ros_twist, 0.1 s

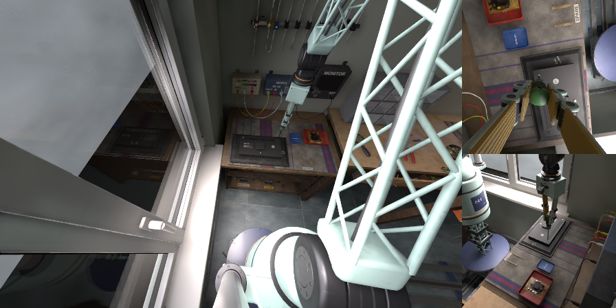R 715 -35 247, 0 0 -100, -95 30 0, 31. Camera 49 217 882, 54 5 -84, 9 -100 0

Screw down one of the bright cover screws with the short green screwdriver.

twist: {linear: {x: -0.002, y: 0.000, z: -0.006}, angular: {x: 0.00, y: 0.00, z: 1.55}}
gripper: {position: 0.000}
